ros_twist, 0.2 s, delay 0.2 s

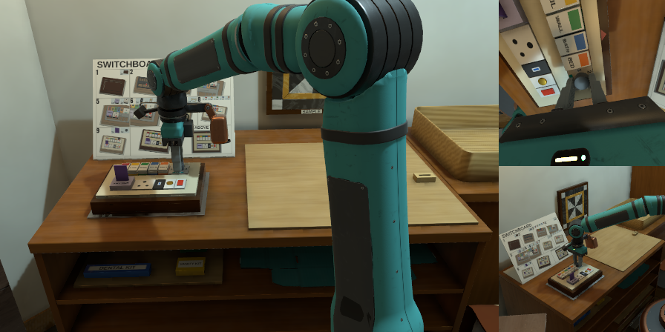R 528 440 849, 1 0 -100, 99 14 1, 27. Camera -379 145 1318, 88 11 -46, 12 -99 -1

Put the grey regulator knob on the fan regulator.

twist: {linear: {x: 0.001, y: 0.001, z: -0.001}, angular: {x: 0.00, y: 0.00, z: 0.00}}
gripper: {position: 0.042}
